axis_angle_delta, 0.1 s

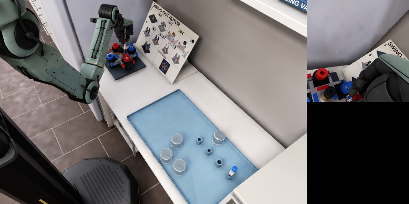R 548 345 208, 2 0 -100, 82 57 1, 5, tips 19 43 149, 31 66 151, 8 69 149, -13 51 68. Base. Camera 91 -565 949, 36 51 -79, 81 -59 -2

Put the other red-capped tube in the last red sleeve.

position: 0.2 6.1 0.2; rotation: 0.08 -0.02 1.00 6.3; gripper: 0.0; thumb: 0.2 1.1 -0.3; index: -0.2 -0.7 -0.2; middle: 0.0 -0.5 -0.2; ring: 0.0 0.0 0.0
base: 0.0 0.0 0.0
